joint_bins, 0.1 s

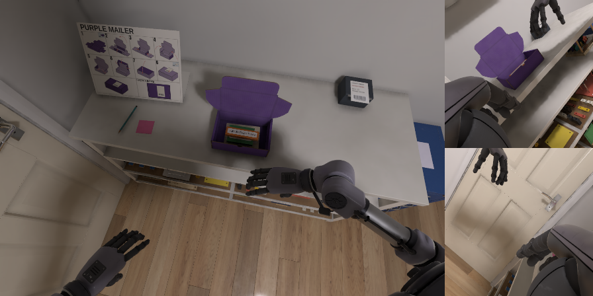R joints -32 40 137 65 -53 -40, 299 -220 971, 13 22 -97, 48 84 26, 96, tips 15 -12 123, 26 106 124, 5 106 125, -16 106 122, -40 102 103. L joints -32 40 137 65 -53 -40, 299 221 970, 13 -23 -97, -49 83 -26, 96, tips 15 13 123, 26 -105 124, 5 -106 125, -16 -106 122, -39 -100 104. Torso joints 651. Base. Camera 214 -25 1662, 38 -18 -91, -42 -91 0

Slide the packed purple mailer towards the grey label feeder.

128 127 128 128 128 128 255 128 128 128 128 128 128 128 128 128 128 128 128 128 128 128 128 129 128 128 129 128 255 128 128 128 128 128 128 128 128 128 128 128 128 128 128 128 128 142 131 119
